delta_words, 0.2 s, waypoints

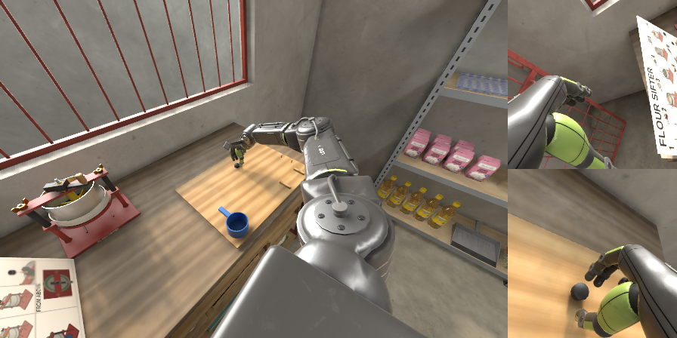R -78 581 700, -1 100 -2, -55 1 84, 39, tips 15 20 124, 24 74 125, 6 74 125, -10 40 66, -21 39 60. L -489 224 -172, -1 100 1, 91 1 -41, 96, tips 15 12 123, 21 -106 124, 4 -106 125, -13 -107 122, -28 -104 102. Base. Head -56 42. Camera 640, 0 67 74, 100 0 0

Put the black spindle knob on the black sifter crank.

R left 1 tipaway 0 open 1t500500500i500500500m500500500l500500500 L left 2 down 1 tipaway 0 B500501500
